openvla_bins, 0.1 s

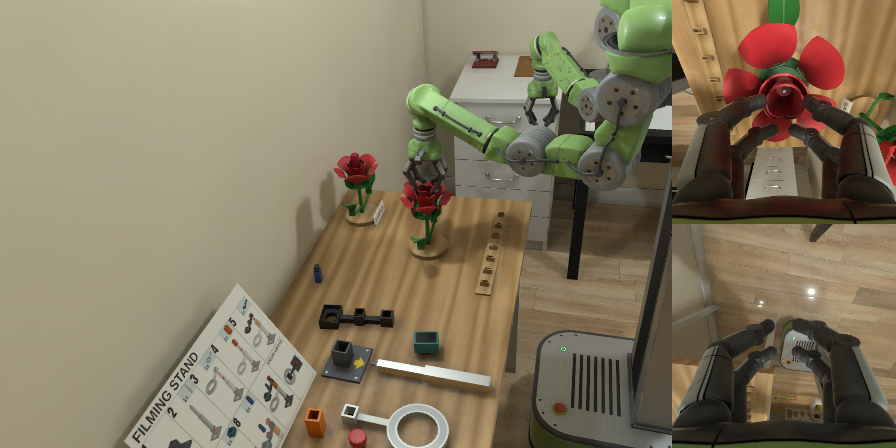R 684 -345 1974, 14 81 56, 98 -2 -22, 18, tips 18 -17 147, 18 17 147, -18 17 147, -18 -17 147. L 255 -112 1659, 12 81 58, -92 -12 36, 36, tips 19 27 146, 18 -26 146, -18 -14 143, -18 13 143. Base. Camera 1094, -14 -81 -56

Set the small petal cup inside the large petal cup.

128 128 128 128 128 128 37 128 128 128 128 128 128 128 128 128 128 128 128 128 128 128 128 128 128 44 128 131 129 128 123 130 128 128 128 128 128 128 128 128 128
